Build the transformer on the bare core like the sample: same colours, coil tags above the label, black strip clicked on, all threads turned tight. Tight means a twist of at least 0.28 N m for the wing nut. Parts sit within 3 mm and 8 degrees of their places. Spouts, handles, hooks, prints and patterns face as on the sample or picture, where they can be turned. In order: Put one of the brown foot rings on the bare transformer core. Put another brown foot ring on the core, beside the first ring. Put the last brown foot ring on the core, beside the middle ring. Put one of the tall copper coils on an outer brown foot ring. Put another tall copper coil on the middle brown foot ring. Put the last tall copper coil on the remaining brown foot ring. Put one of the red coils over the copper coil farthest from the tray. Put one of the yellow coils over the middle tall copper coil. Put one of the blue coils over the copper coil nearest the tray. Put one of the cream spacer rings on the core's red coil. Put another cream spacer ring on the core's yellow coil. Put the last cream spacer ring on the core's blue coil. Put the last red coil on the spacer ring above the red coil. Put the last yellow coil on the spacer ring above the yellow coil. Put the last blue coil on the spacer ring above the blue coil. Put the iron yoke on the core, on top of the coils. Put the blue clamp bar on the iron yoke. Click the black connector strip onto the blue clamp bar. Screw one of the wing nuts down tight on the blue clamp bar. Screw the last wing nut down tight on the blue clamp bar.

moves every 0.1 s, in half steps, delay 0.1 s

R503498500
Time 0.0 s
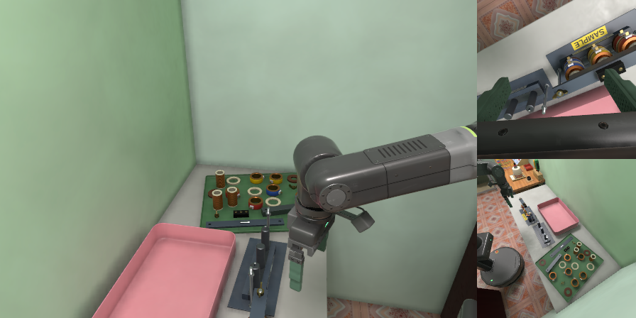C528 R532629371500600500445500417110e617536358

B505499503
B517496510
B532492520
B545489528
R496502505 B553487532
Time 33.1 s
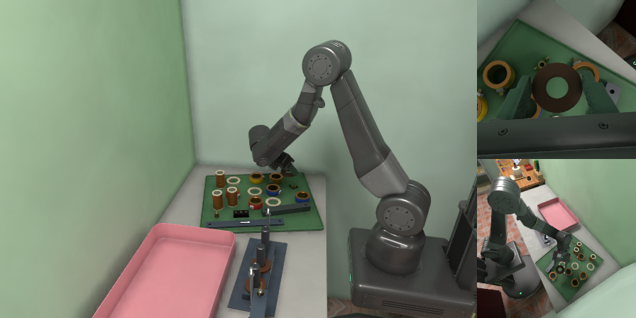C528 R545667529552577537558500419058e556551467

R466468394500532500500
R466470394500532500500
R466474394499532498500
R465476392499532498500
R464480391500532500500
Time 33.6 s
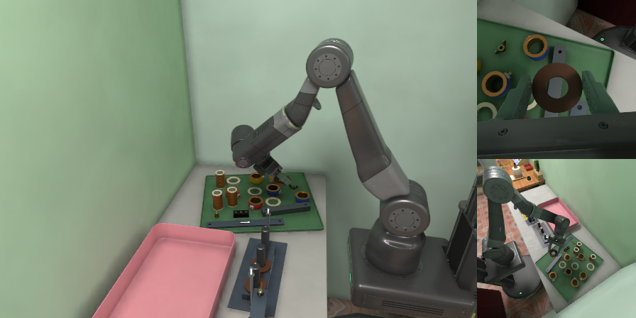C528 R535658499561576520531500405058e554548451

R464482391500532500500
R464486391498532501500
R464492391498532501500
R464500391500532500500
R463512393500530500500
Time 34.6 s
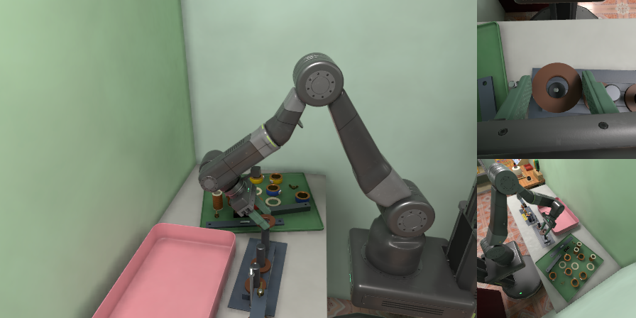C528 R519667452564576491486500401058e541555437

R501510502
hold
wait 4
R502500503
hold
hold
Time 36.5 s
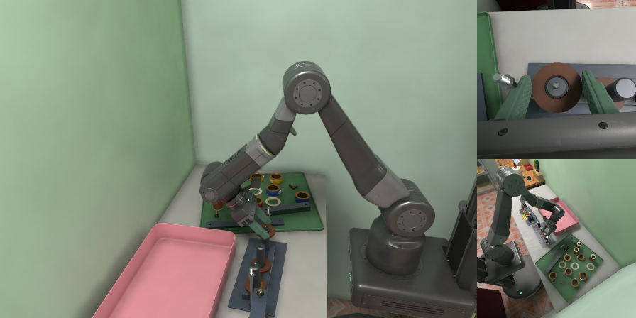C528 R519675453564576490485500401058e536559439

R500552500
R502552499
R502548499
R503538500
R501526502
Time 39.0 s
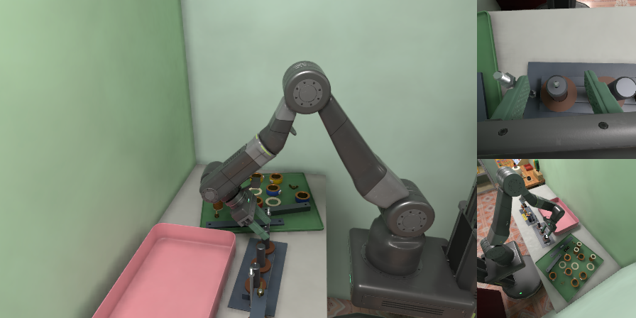C528 R519668453564577490485499401064e542555439

R482420554505502514500
R467458588506504523489
R457484605506504530500
R455498609508504531500
R457508609508504531500
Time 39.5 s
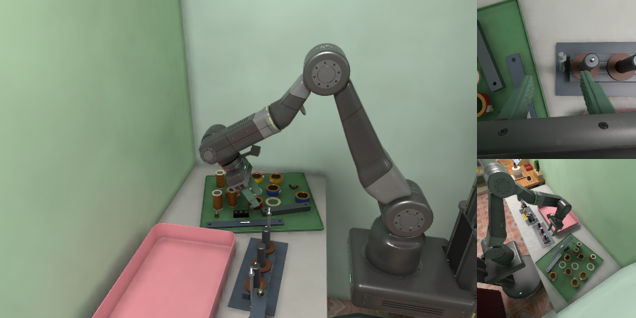C528 R510656475546588492482501402053e550549447

R457514609508502531500
R456520607506502533500
R455524606506504533500
R455530606508504531500
R457538602508504531500
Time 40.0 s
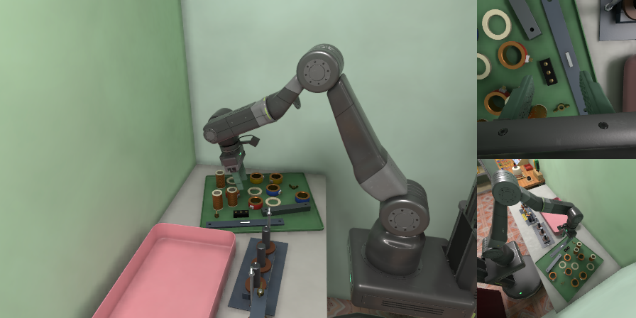C528 R498662503519598496478500402053e549553460

R460548595506504530500
R464556584504502527500
R476558556503502518500
R490552527503502510500
R496532505
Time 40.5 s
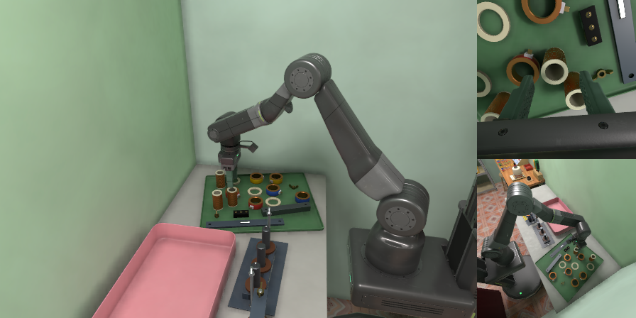C528 R491676522500600499476499403053e544561472

hold
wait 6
R500498497
hold
hold
hold
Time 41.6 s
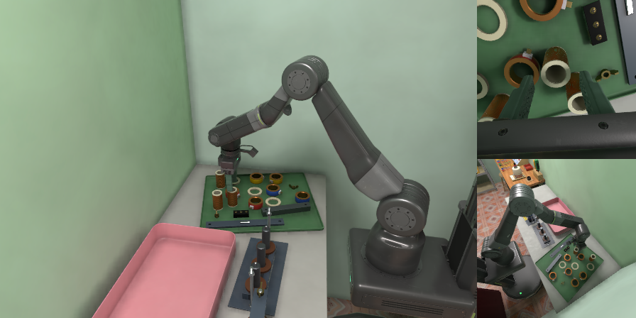C528 R490677522500600499476499403053e544561472

R502510499
R502522499
R502530499502498499500
R502530499
R502526499
R502516499501500502460
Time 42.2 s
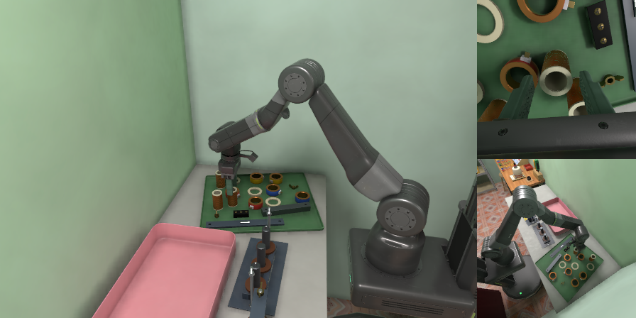C528 R490684522501600500477500403053e541565473

R502508499501500502460
R500504497500500500460
R500502497
R502500499500500500460
R502500499500502500490
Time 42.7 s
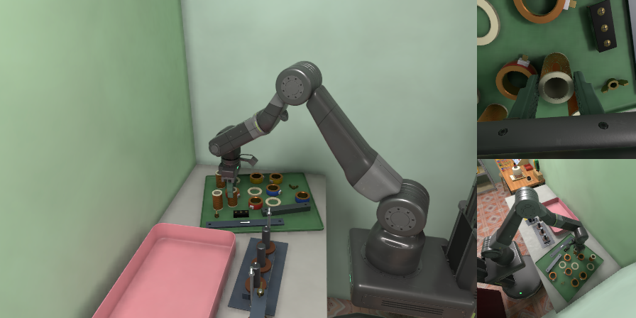C528 R490686522500600500477500403037e540565474

R502500499500502500490
R502498499500500500490
hold
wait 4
R503474493
R504450485
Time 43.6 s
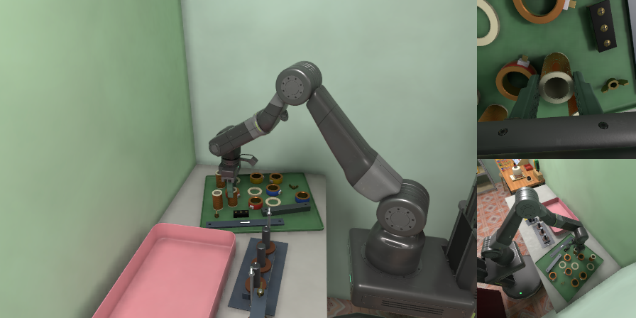C528 R490686522500600500476500403037e541565473

R508434460
R513432432
R515438414
R515446408
R516454405
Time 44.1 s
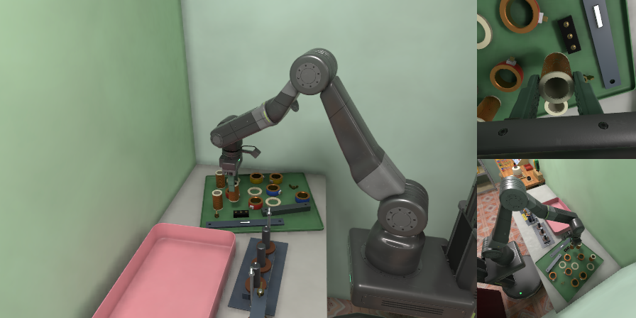C528 R493670507500600500476500403037e551552460

R518456404
R518460401
R518464401
R520466400
R520468400
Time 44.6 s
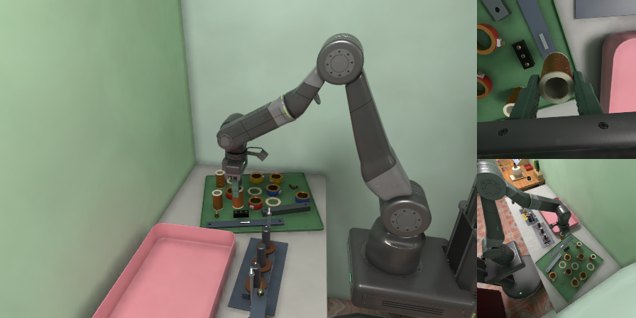C528 R497659481500600500476500403037e563543445

R519470398
R519472398
R519474398
R519476398
R519478398
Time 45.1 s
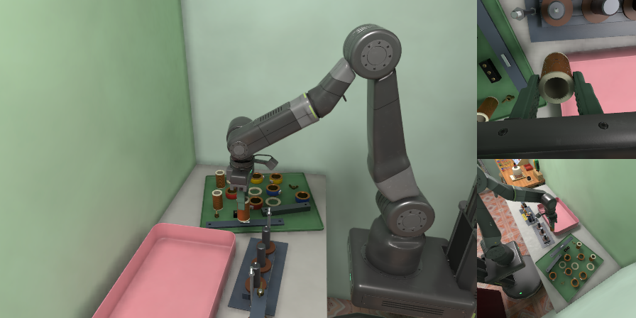C528 R502652454500600501476501403037e574537434

R519482398
R519488398
R517492397498502501500
R518504401
R518516411
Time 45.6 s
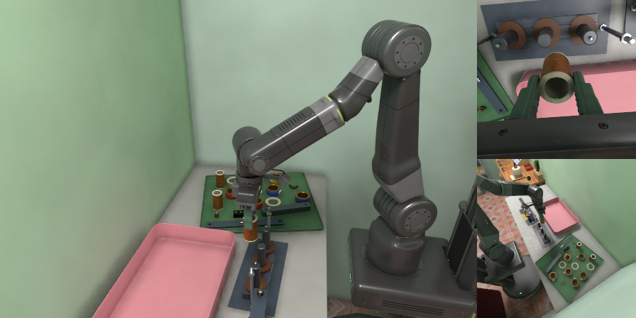C528 R506649429500600501476500403037e580536428

R510530441
R504536470
R501526492
hold
hold
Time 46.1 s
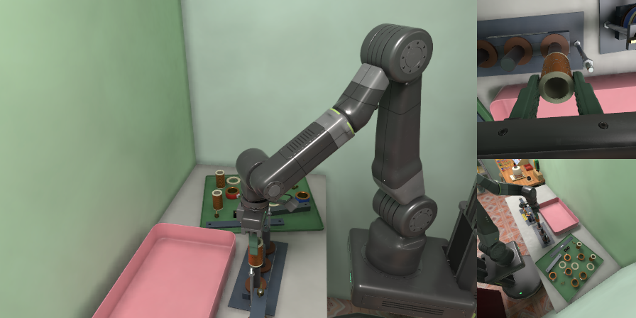C528 R508656415500600500475500403037e578537423

hold
hold
hold
R500498503
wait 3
R503508505
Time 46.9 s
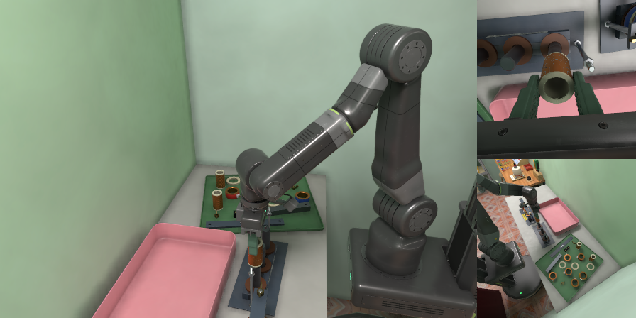C528 R508656416500600500475500403037e578537423

R503518505
R503518505
R501512502
R503508500
R503508500
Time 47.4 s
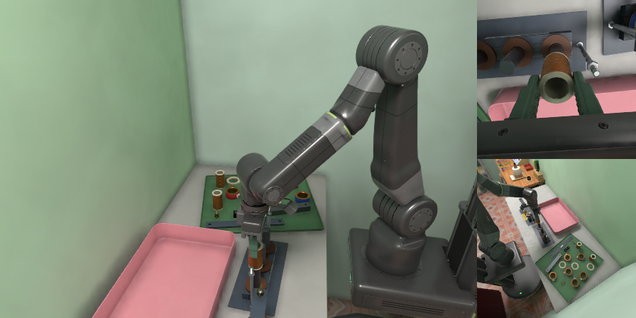C528 R508660416500600500475500403037e575538423

R503514500
R501522502
R501534502
R501546502
R501552502
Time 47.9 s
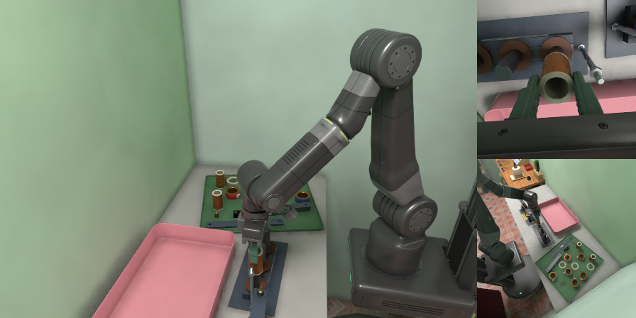C528 R508667416500600500475500403037e569540421

R503550500
R503540500
R503526500
R501512502
hold
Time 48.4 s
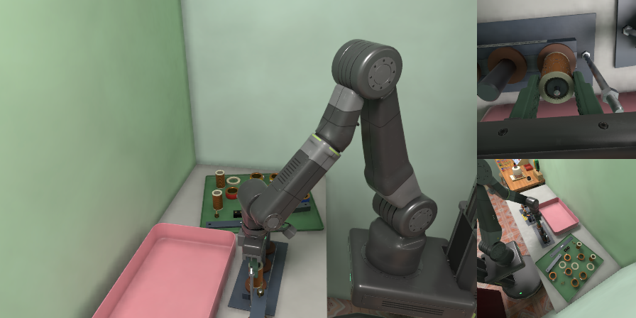C528 R508678416500600500475500403037e562543418

hold
hold
R503500500500500500510
R503500500500500500506
hold
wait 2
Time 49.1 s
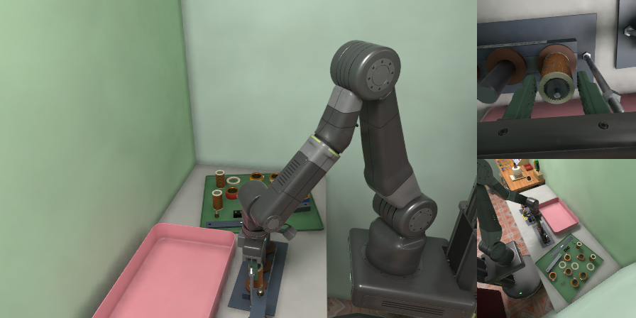C528 R508678416500600500475500403047e562544418

hold
hold
hold
R500470503
R497444510
R489434540
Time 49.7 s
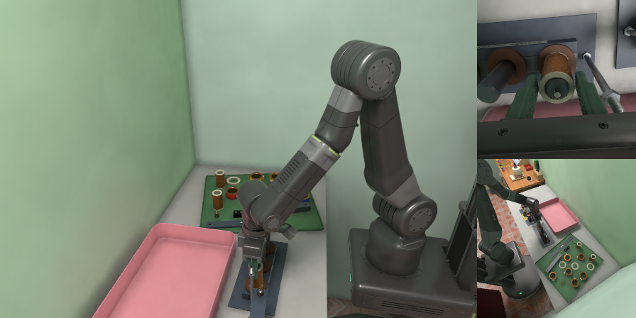C528 R508674417500600500475500403043e566541420

R479444571
R472458596
R468472604502500499509
R466484608
R466490608
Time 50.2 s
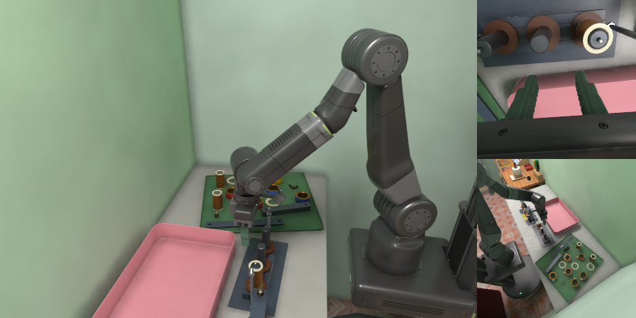C528 R501662438500600500475500403043e567540431

R468494606
R468496606500498500500
R468500606
R466502608
R468504606
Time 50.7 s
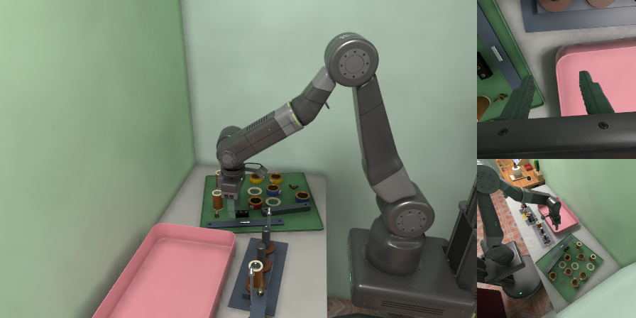C528 R493661464501600499476499403052e560543440

R468508606
R469512605
R468514604
R468518604
R468524604
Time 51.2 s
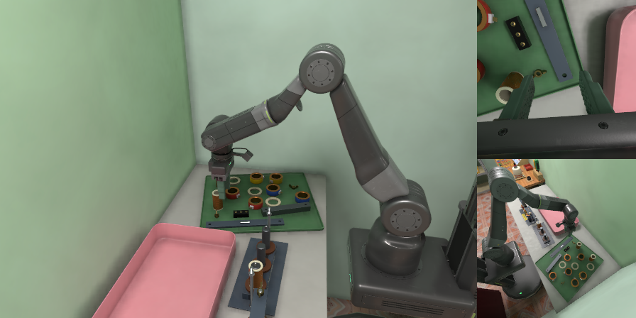C528 R484664492501600499476500403052e549552454

R471534597
R474540587
R483544559
R492544530
R496526508
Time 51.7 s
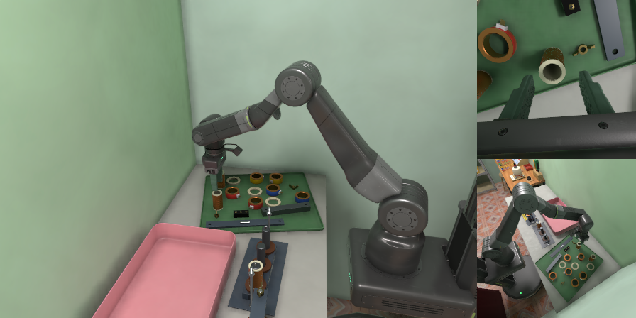C528 R477675517501600499476500403052e537566469

R500508500
hold
hold
hold
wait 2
R502496496
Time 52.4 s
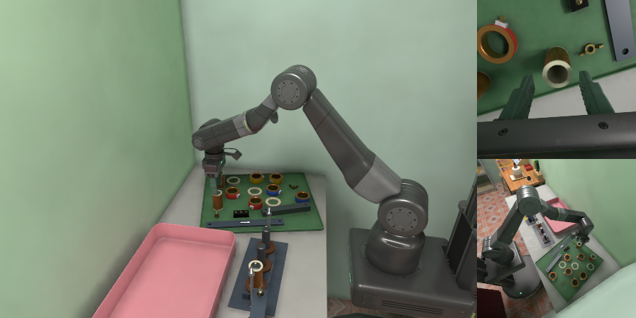C528 R476677517500600500476500403052e536567469

hold
hold
hold
R502510499
R500522500
R500530500
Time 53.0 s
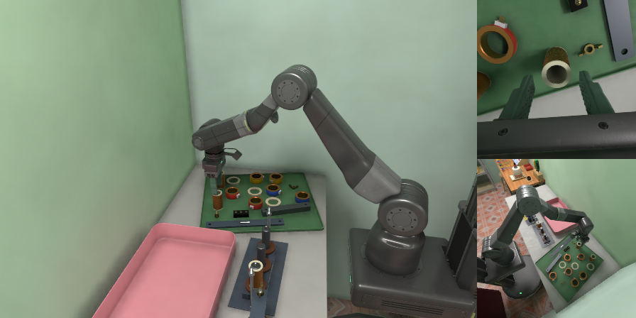C528 R476678517500600500476500403052e536567469

R502532499501500502500
R503526498
R502516496500500500460
R500508497500500500460
R500504500500500500460
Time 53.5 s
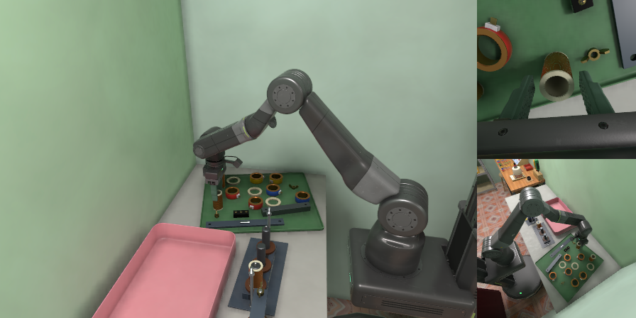C528 R476685517500600500476500403052e534570471

R502502499
R502500499500500500460
R502500499500500500490
R502500499500500500490
R502500499500500500490
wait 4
R504474492
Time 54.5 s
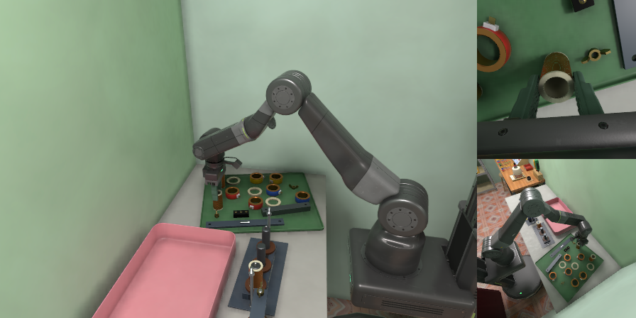C528 R476686517500600500476500403038e533571471

R508446484
R518428460
R530430435
R537436417
R541444412
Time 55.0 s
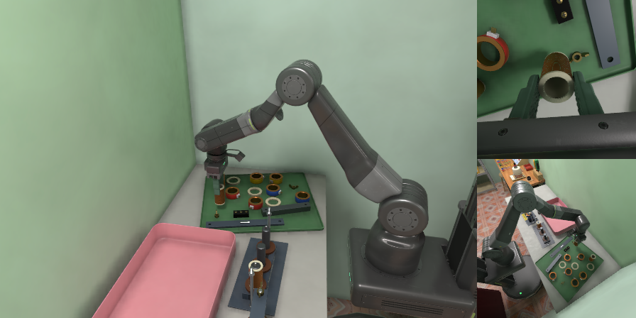C528 R481672507500600500476500403038e543558461

R543452408
R543458405500502500500
R543462405
R545466404
R545468404
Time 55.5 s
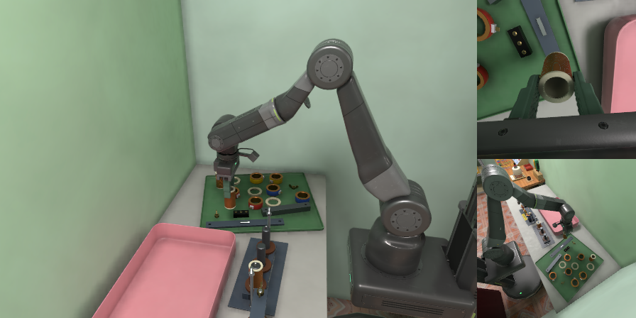C528 R490662485500600501475501403038e555547449

R544470403
R544474403
R545476401
R548480402
R546486403497502500500
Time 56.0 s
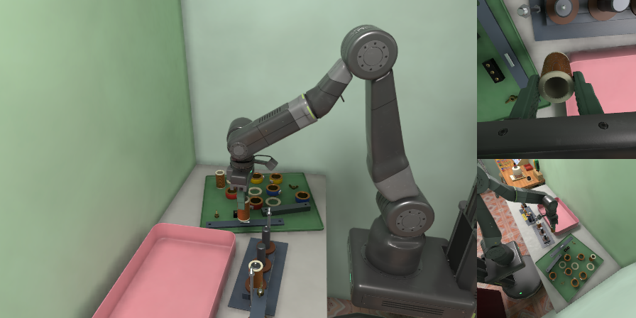C528 R503654457500600501475501403038e575537435

R545496404
R539506411
R529522438
R514534468
R505526489
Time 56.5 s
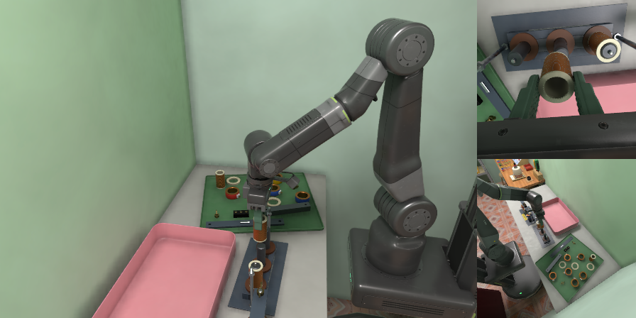C528 R513655436500600500475500403038e582535430

R500508497500500500500
hold
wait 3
R501500502
R501500504
hold
